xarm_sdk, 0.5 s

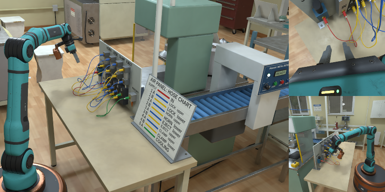R 709 318 216, 28 -26 -93, -53 -84 7, 37. Camera -535 -1412 984, 67 59 -44, 68 -73 5
arm.set_servo_cartesian([708.7, 317.6, 216.3, 175.6, -21.9, -30.7])
arm.set_gripper_position(287)

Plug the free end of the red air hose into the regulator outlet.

arm.set_servo_cartesian([664.8, 330.8, 251.6, 176.9, -19.2, -36.4])
arm.set_gripper_position(850)
